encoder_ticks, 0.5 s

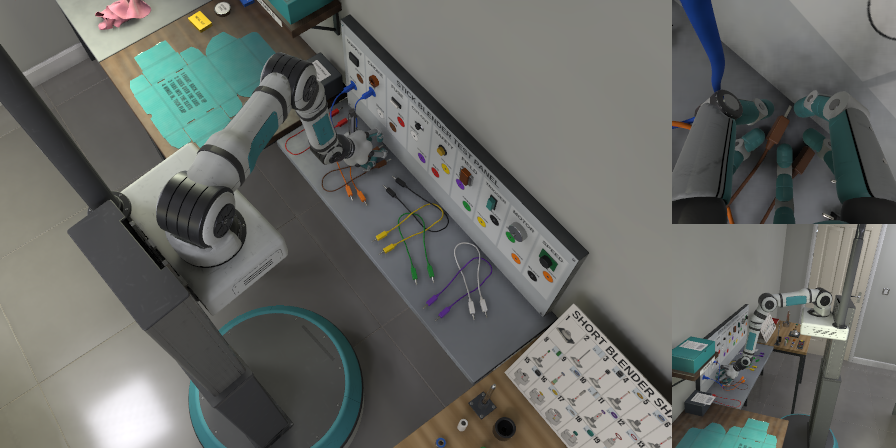R joints -22 90 81 26 -35 103, 653 179 28, 68 2 -73, -21 -95 -22, 43, tips 0 -30 146, 29 -10 147, 18 24 147, -17 24 146, -28 -10 146. Torso joints 956. Base. Camera -69 -649 1692, 25 38 -89, 75 -66 -7
1793,3067,2973,2338,1655,3219,43,0,-30,146,29,-10,147,18,24,147,-17,24,146,-28,-10,146,956,0,0,2048

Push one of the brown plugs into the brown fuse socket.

1785,3060,2976,2381,1653,3206,44,0,-30,146,29,-10,146,18,24,146,-18,24,147,-29,-9,147,956,0,0,2048
